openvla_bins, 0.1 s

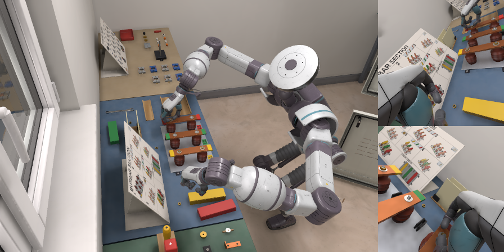R -102 -33 1799, -7 77 63, -84 29 -45, 6, tips 25 39 133, 26 78 135, 9 54 93. L 19 268 1352, -2 75 66, 79 42 -45, 6, tips 24 -39 133, 26 -77 136, 9 -54 92. Base. Camera 1262, 2 -75 -66

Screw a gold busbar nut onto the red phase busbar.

127 127 129 128 128 128 14 128 128 128 128 128 128 128 128 128 128 128 128 128 128 128 13 128 128 128 128 128 128 128 128 128 128 128 128
